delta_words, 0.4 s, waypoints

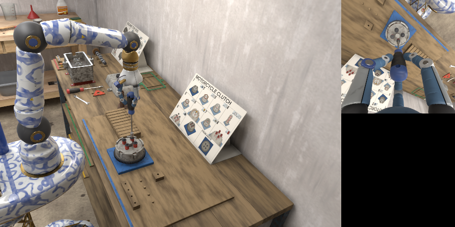R -121 610 990, 1 100 -1, -56 1 83, 28, tips 0 -22 149, 21 10 150, -18 11 149. Base. Camera 919, 4 56 83, 100 -7 0

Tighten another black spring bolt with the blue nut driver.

R right 1 down 2 tipaway 1 cw 53 close 15t500502500i494499499m506497499 B500500500
